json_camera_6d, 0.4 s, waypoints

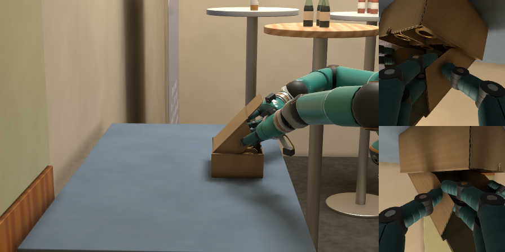R 165 4 1803, -69 46 -56, 69 20 -70, 0, tips 0 -8 144, 12 7 146, -12 7 148. L 150 38 1636, -50 32 80, -73 33 -59, 1, tips 0 8 145, 12 -13 149, -12 -7 148. Base. Camera 510, 0 -97 -23
{"right": {"position": [0.165, 0.004, 1.803], "rotation": [0.210, 0.866, 0.455, 0.691, 0.198, -0.695], "gripper": 0.000, "thumb": [0.000, -0.008, 0.144], "index": [0.012, 0.007, 0.146], "middle": [-0.012, 0.007, 0.148]}, "left": {"position": [0.150, 0.038, 1.636], "rotation": [0.458, 0.886, -0.072, -0.734, 0.332, -0.592], "gripper": 0.001, "thumb": [0.000, 0.008, 0.145], "index": [0.012, -0.013, 0.149], "middle": [-0.012, -0.007, 0.148]}, "base": [0.000, 0.000, 0.000]}

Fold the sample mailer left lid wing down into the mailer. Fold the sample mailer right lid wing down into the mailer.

{"right": {"position": [0.163, 0.004, 1.801], "rotation": [0.200, 0.866, 0.458, 0.697, 0.203, -0.688], "gripper": 0.000, "thumb": [0.000, 0.005, 0.139], "index": [0.012, -0.004, 0.141], "middle": [-0.012, -0.008, 0.140]}, "left": {"position": [0.152, 0.040, 1.638], "rotation": [0.444, 0.892, -0.084, -0.755, 0.322, -0.572], "gripper": 0.006, "thumb": [0.000, 0.012, 0.145], "index": [0.012, -0.016, 0.149], "middle": [-0.012, -0.010, 0.149]}, "base": [0.000, 0.000, 0.000]}
